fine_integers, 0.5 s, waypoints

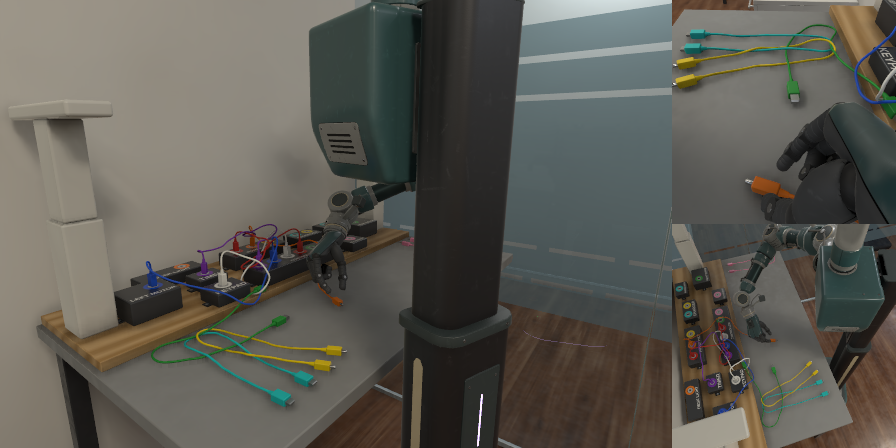R 296 -39 39, -55 0 -83, 0 100 0, 12, tips 15 28 124, 15 66 125, 6 43 74, -10 41 66, -21 39 59. Base. Camera -465 428 402, 83 -51 -23, -53 -85 -1
29562,-3919,3894,34,-25539,45,1177,1515,2810,12444,1496,6624,12495,638,4349,7410,-961,4066,6616,-2133,3877,5945,0,0,0

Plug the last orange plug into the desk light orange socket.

29011,-3640,1027,-404,-23478,-102,1170,1499,2770,12406,1446,6689,12548,629,4363,7407,-965,4078,6590,-2085,3892,5922,10,14,2
